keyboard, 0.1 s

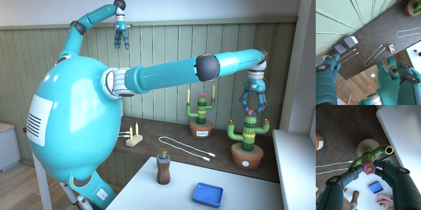R 409 320 933, 0 100 1, 62 1 -79, 23, tips 0 -20 145, 12 20 146, -12 20 146. L -221 63 1421, 0 100 0, 53 0 -85, 126, tips 0 75 145, 12 -74 147, -12 -74 147. Base. Camera 1319, 0 30 95, 100 1 0

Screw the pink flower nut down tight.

R> e12 x15
